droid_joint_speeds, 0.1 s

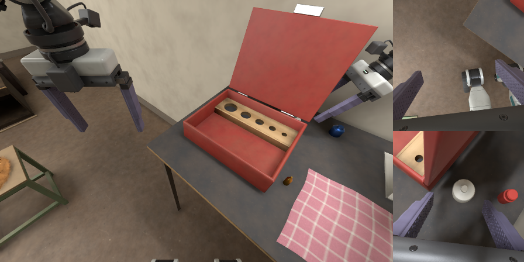R joints 77 50 -54 43 96 -99 -84, 573 -420 88, 11 49 -87, 98 -22 -1, 86. L joints 120 48 -101 110 -68 93 -119, 409 204 177, 0 -1 -100, 0 -100 1, 128. Torso joints 277. Head 0 48. Camera 149 0 444, 67 0 -74, 0 -100 0

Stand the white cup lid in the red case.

[0.03, -0.10, 0.00, -0.09, -0.03, 0.00, -0.05, 0.32, -0.11, 0.44, -0.06, 0.21, -0.22, -0.01, -0.22, 0.00, 0.000, 0.00, 0.00]
